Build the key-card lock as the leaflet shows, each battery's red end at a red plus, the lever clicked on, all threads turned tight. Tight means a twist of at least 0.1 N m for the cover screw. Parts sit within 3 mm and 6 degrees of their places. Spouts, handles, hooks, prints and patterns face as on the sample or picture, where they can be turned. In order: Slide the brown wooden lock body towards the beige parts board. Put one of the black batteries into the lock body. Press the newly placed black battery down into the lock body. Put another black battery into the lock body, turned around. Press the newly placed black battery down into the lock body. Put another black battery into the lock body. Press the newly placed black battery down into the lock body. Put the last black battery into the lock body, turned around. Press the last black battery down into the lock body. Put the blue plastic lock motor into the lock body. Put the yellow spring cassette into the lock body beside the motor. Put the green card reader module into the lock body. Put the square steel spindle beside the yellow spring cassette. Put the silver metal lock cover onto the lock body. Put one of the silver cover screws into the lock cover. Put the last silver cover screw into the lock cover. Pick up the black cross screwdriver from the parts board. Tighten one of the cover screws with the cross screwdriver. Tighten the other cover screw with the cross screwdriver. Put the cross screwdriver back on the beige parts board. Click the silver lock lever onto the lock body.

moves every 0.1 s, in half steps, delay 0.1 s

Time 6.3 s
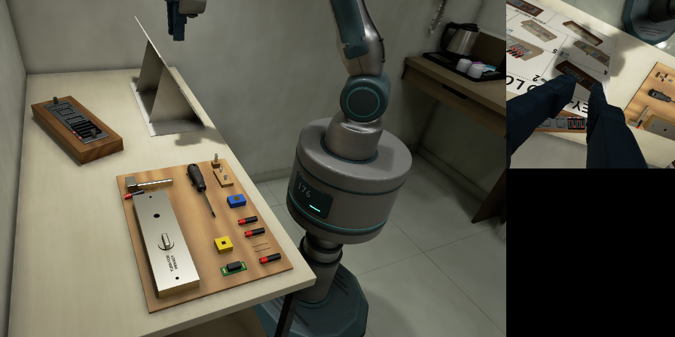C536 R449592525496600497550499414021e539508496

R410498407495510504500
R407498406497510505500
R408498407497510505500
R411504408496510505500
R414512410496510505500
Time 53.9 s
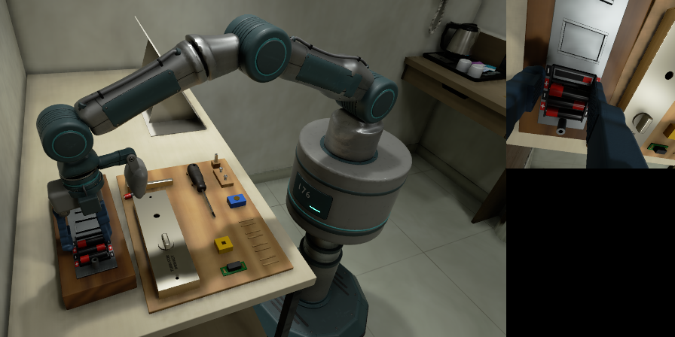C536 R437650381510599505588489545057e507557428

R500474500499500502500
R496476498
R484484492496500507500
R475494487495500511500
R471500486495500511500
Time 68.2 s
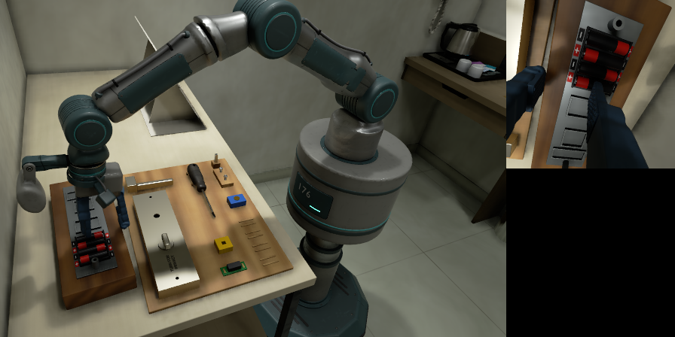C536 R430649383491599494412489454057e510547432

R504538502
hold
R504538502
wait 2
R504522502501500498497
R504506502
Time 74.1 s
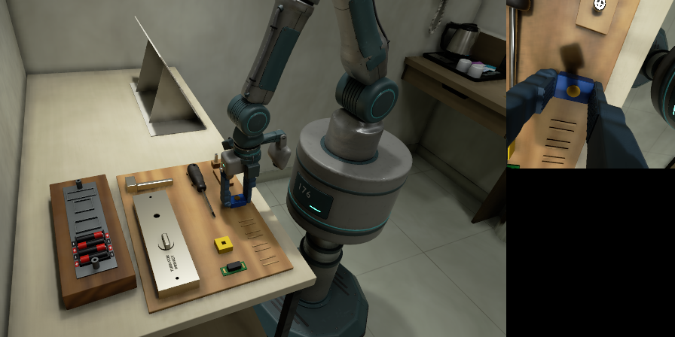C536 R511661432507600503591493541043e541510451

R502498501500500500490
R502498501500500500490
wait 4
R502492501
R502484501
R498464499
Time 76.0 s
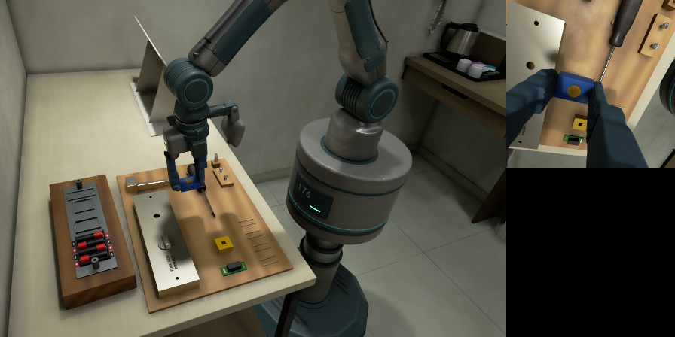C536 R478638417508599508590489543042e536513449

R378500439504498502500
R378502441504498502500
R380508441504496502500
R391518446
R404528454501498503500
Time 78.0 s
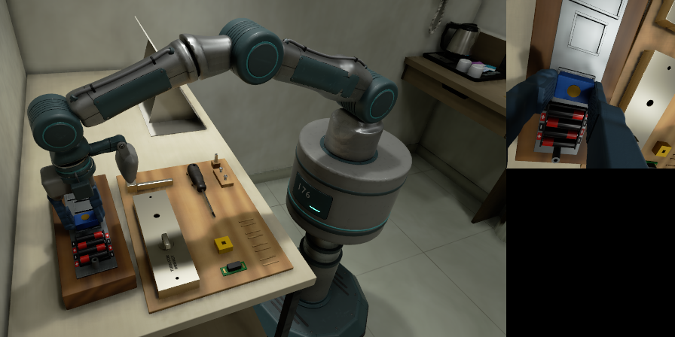C536 R430649393508599514588486545042e504560431

R501500498499500502500
R503502499496500503500
R503504499490500502500
R504504502486500502500
R504504502486500502500
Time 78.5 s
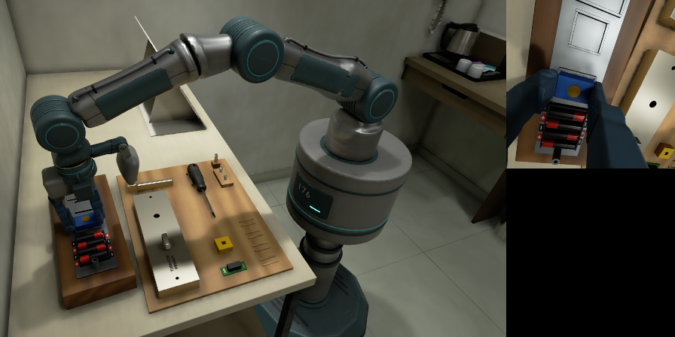C536 R430650393508599511588488545042e504559432

R504502502490500502500
hold
hold
R504498502500500500500
hold
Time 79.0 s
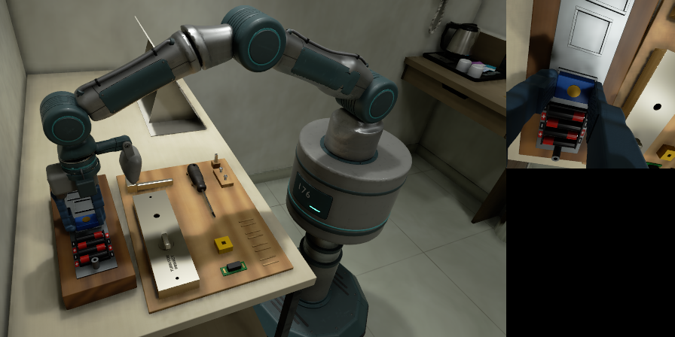C536 R430651393507600504588492546042e505555434

hold
R504498502500500500510
R504496502
hold
R504492500
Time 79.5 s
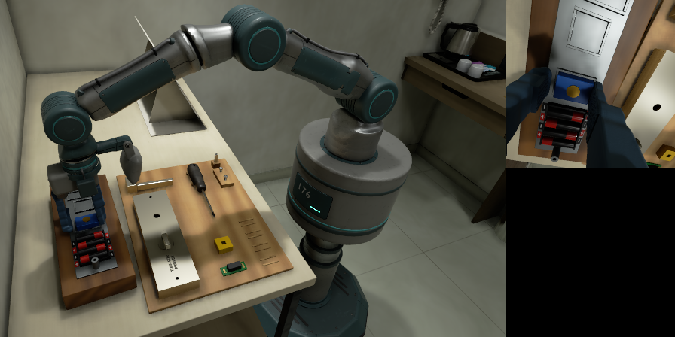C536 R430651393507600504588492546053e505554434

R504490500
R504484500
R506472501
R513462500
R533456501
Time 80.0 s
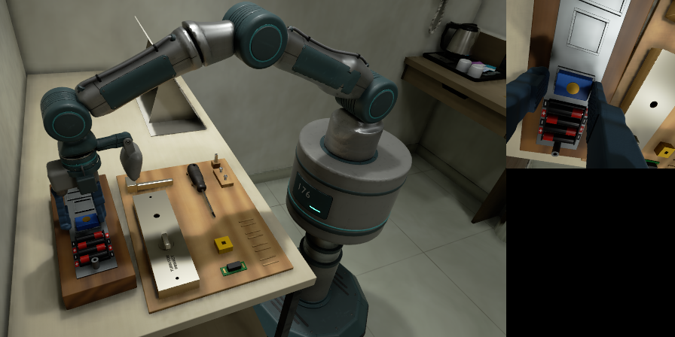C536 R431648393507600504588493546053e506552435

R558458501
R588462501500502500500
R610472501501504498500
R625484501
R631492501501502498500
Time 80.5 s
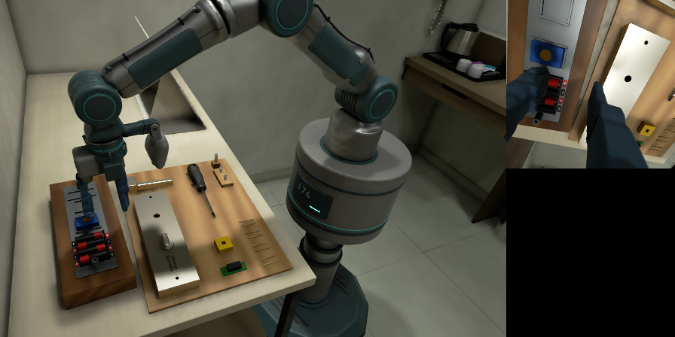C536 R447639393506600503589493545053e517535437

R636496501501502498500
R636498500
R633506501499502497500
R629514500499502497500
R619530502502502496500
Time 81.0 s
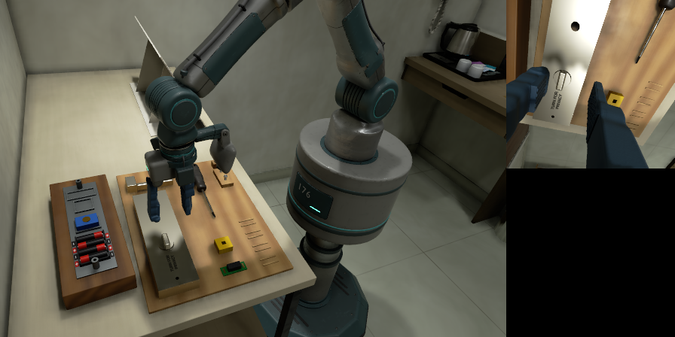C536 R480639394507600504590492543053e536517439

R604542501502502496500
R577550501
R552548502499502497500
R528536502
R513520501
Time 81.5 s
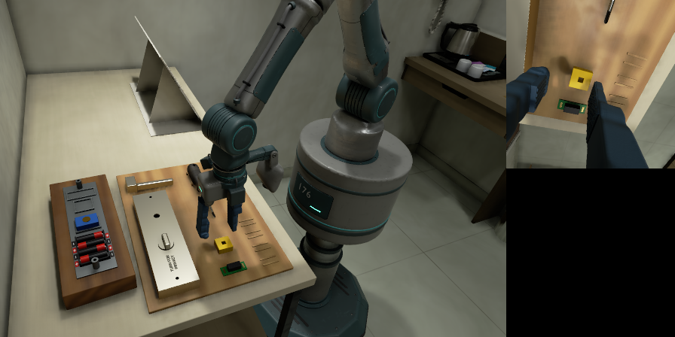C536 R503650394508600504590491542053e543514437

R504506502
hold
hold
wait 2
R499500502
hold
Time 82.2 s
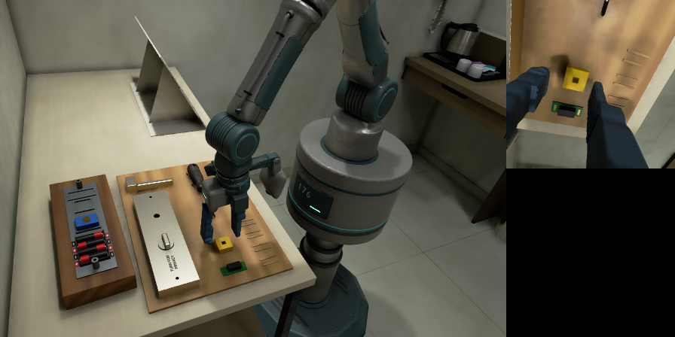C536 R505652394509600504590490541053e543515435

hold
hold
R502502501499500502491
R502510501
R502522501
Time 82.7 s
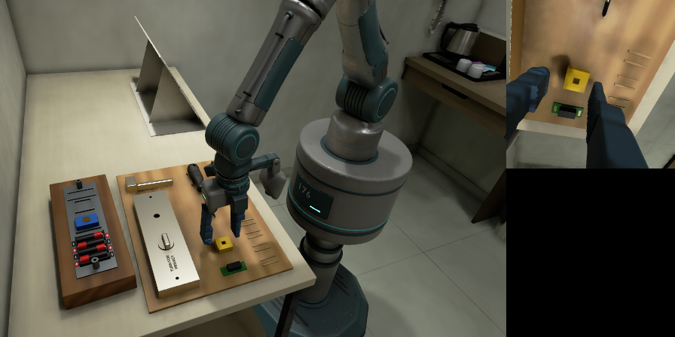C536 R504653394508600504591491541047e542516435

R499530502
R497532501
R499526502
R498516499
R500508500
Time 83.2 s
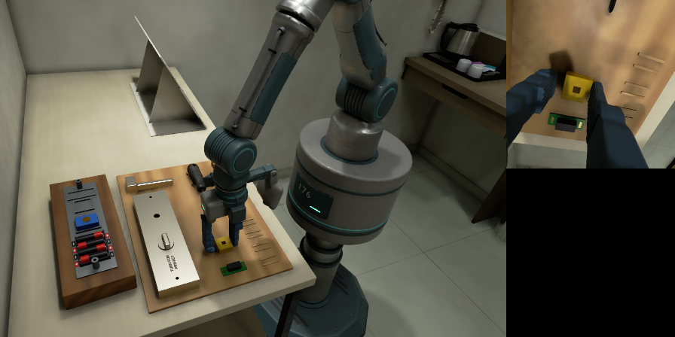C536 R504660394508600504591491541044e539519432

hold
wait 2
R502498501500500500460
R502498501500500500460
R501498503500500500460
hold
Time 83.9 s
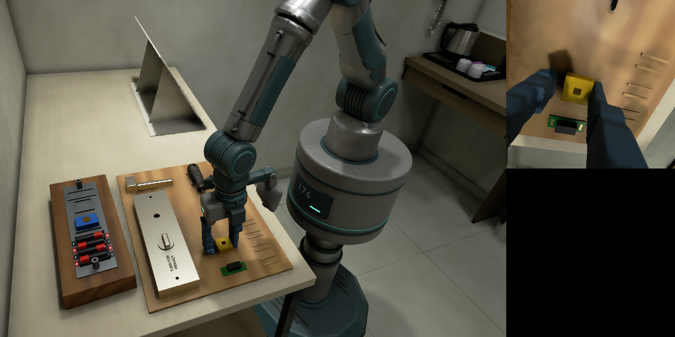C536 R504662394508600504591491541038e538520431

R501498503500500500467
hold
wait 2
R500492500
R500484500
R497466501
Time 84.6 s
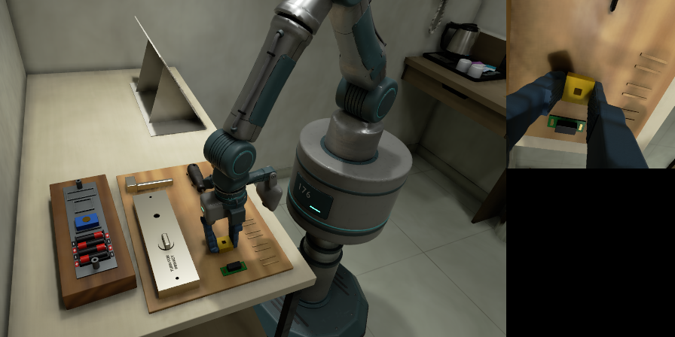C536 R504661394508600504591491541033e539520431

R491450505
R474432508
R456424511503498499500
R428426513505498498500
R406438518
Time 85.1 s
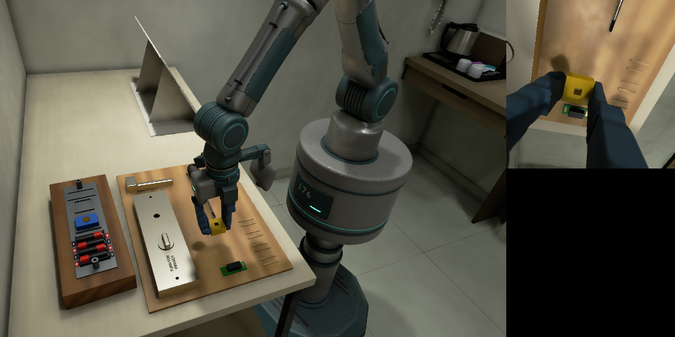C536 R497646395509600505590490542033e542515437

R386456522504500500500
R378472525504498500500
R374486523504498500500
R372494523504498500500
R371498525504498500500
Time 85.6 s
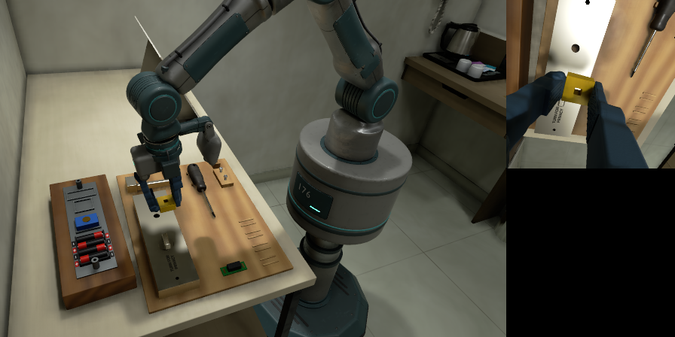C536 R467638400511599508589487543033e529522440

R371500524504498500500
R371506522504498502500
R376512521504498502500
R389520521504498500500
R406528518504498500500
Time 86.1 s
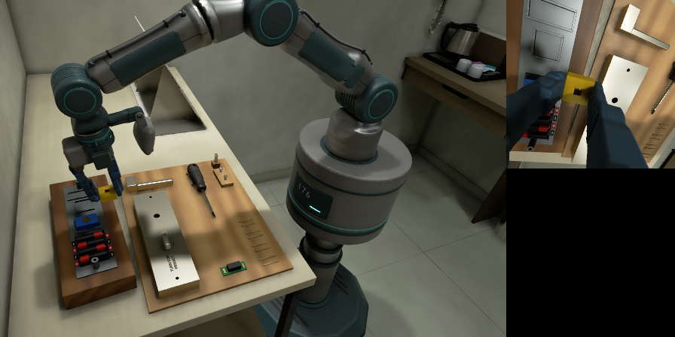C536 R434640405512599512588484544033e509543439

R434534511504498502500
R459532506
R483522502
R497512501
hold
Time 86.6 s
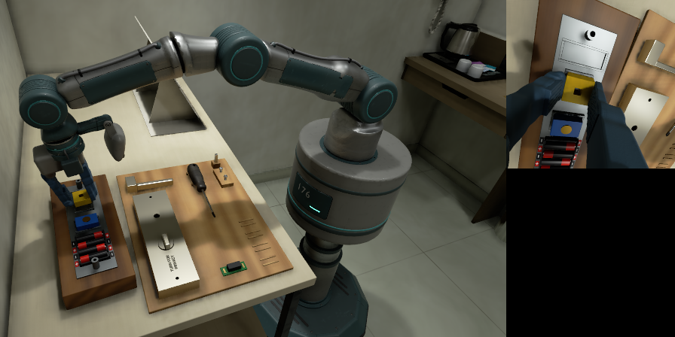C536 R421647408512598514588483545033e498565438

hold
hold
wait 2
R506496497
hold
hold
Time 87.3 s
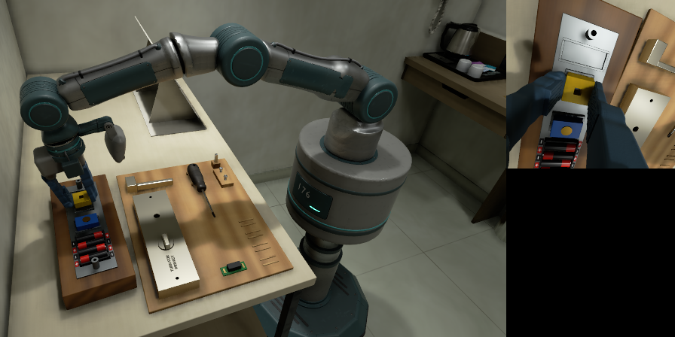C536 R421648407512598514588483545033e498565438

hold
R504500500503500499500
R506502501
R506504501
R504502500
R503502499
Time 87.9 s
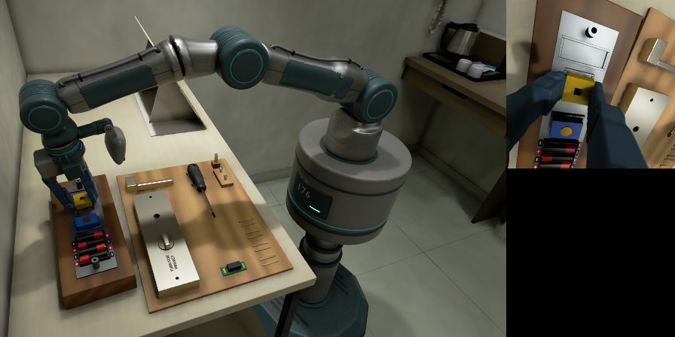C536 R422649407512598516588482545033e498566437

R502500496
R504500497499500502500
R504502497496500503500
R504504500489500503500
R504504502485498503500
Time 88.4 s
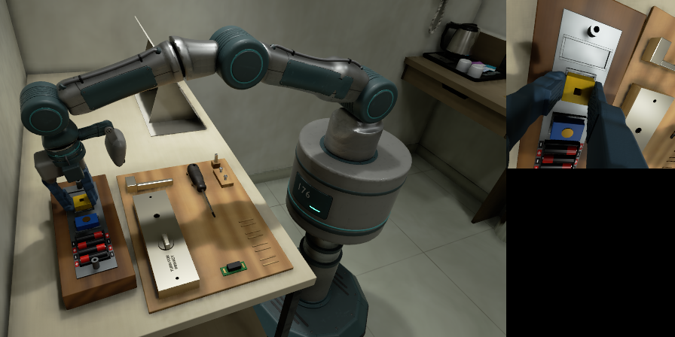C536 R421650407511598515588483545033e498566437

R505502503487498504500
R505502503491500504500
hold
hold
R504498500500500500500
